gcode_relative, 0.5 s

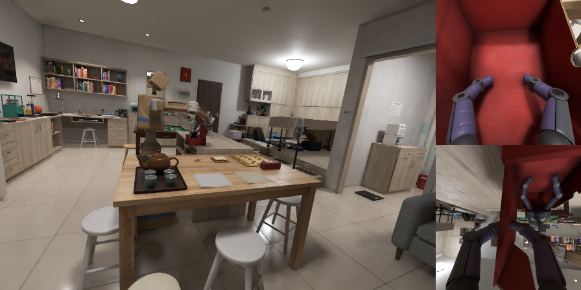R 532 -64 158, 20 83 -52, -97 23 0, 4, tips 0 -12 145, 0 9 145. L 454 28 18, -1 -65 -76, -100 2 0, 52, tips 0 35 146, 0 -34 146. Base. Camera -91 -1855 386, 39 90 -19, 92 -38 9

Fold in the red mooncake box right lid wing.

T1 G91 G1 X-8.8 Y-14.2 Z-0.6 A0.0 B0.0 C0.0 S11.5
T1 M100 (thumb) 0.0 -14.3 3.9
T1 M100 (index) 0.0 16.5 6.0
T2 G91 G1 X-0.1 Y0.3 Z0.0 A0.0 B0.0 C0.0 S67.4
